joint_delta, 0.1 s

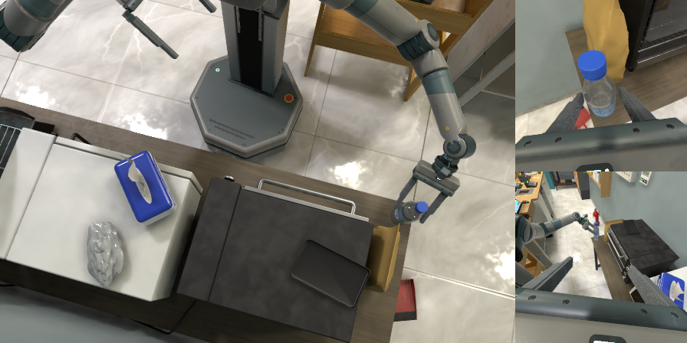R joints 81 19 -37 143 -89 88 48, 354 51 602, 13 77 -62, 96 -24 -11, 128. L joints 154 132 -140 75 -89 56 -58, 414 776 116, 73 -9 -68, -12 -99 0, 81. Torso joints 877. Camera 792 404 1444, -22 -10 -97, -40 92 0

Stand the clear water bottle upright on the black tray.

L506499494496499498500494
